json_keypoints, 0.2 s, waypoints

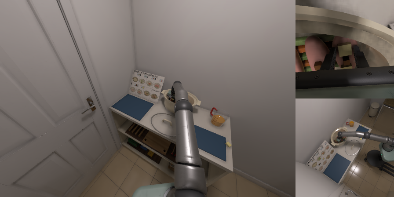R 785 -169 76, 17 5 -98, 59 80 14, 38. Base. Head -5 38. Camera 19 142 739, 78 -7 -62, -9 -100 0
{"arm": {"points": [764.6, -175.1, 194.4, 767.4, -192.0, 72.0, 801.9, -145.6, 80.4]}, "base": [0.0, 0.0, 0.000], "head": [-0.088, 0.665]}

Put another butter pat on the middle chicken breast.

{"arm": {"points": [764.7, -175.1, 223.9, 767.7, -192.1, 101.6, 802.1, -145.7, 110.0]}, "head": [-0.086, 0.662]}
